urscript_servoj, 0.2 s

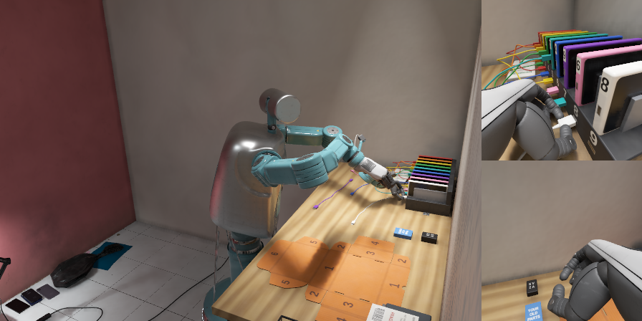R joints 146 62 -114 134 -119 87 -36, 547 -273 219, 54 30 -79, 49 -87 0, 3, tips 18 34 106, 18 60 108, 6 44 74. L joints 104 3 -111 70 -139 79 -20, 719 43 14, 57 -26 -78, -43 -90 -2, 4, tips 18 -33 107, 18 -59 108, 7 -45 63. Torso joints 154. Base. Camera 148 -1600 804, -9 94 -34, 100 8 -5
servoj([2.5535, 1.0853, -1.9813, 2.3444, -2.0848, 1.5213, -0.6234]) # right
rq_move(247) # right
set_thumb([0.018, 0.034, 0.106]) # right
set_index([0.018, 0.060, 0.108]) # right
set_middle([0.006, 0.044, 0.074]) # right
servoj([1.8169, 0.0608, -1.9378, 1.2301, -2.4208, 1.3755, -0.3550]) # left
rq_move(243) # left
set_thumb([0.018, -0.033, 0.107]) # left
set_index([0.018, -0.059, 0.108]) # left
set_middle([0.007, -0.045, 0.063]) # left
set_torso([0.154])
set_base([0.000, 0.000, 0.0000])

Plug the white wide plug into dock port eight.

servoj([2.5505, 1.0830, -1.9826, 2.3385, -2.0859, 1.5178, -0.6254]) # right
rq_move(246) # right
set_index([0.019, 0.060, 0.108]) # right
set_middle([0.006, 0.044, 0.073]) # right
servoj([1.8089, 0.0429, -1.9343, 1.1720, -2.4157, 1.3448, -0.3842]) # left
rq_move(255) # left
set_thumb([0.022, -0.059, 0.088]) # left
set_index([0.025, -0.034, 0.088]) # left
